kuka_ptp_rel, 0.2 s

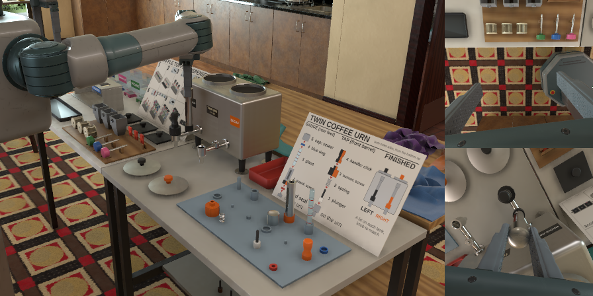R joints 94 6 -95 64 -84 87 104, 710 17 261, 0 0 -100, 72 69 0, 34. L joints 125 80 -98 119 -71 110 -138, 420 473 431, 0 0 -100, 0 -100 0, 128. Torso joints 754. Base. Camera -402 -1267 790, 65 64 -41, 71 -71 1

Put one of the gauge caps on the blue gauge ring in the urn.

R: PTP_REL {A1 0.30, A2 -0.09, A3 -0.66, A4 -0.14, A5 0.61, A6 -0.43, A7 23.66}
R: GRIP(24.2)
L: PTP_REL {A1 -0.02, A2 0.02, A3 -0.02, A4 -0.02, A5 -0.03, A6 -0.02, A7 -0.05}
